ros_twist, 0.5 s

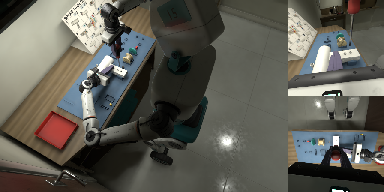R 422 -81 260, 0 0 -100, 19 98 0, 29. L 485 -74 84, -6 -89 -44, -100 7 0, 0. Base. Camera 21 482 1091, 17 -40 -90, -92 -39 0

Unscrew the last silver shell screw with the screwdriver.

right_twist: {linear: {x: 0.070, y: -0.019, z: 0.008}, angular: {x: 0.02, y: 0.00, z: -2.17}}
right_gripper: {position: 0.000}
left_twist: {linear: {x: 0.000, y: 0.000, z: 0.000}, angular: {x: 0.00, y: 0.00, z: 0.00}}
left_gripper: {position: 0.000}
cmd_vel: {linear: {x: 0.000, y: 0.000}, angular: {z: 0.000}}
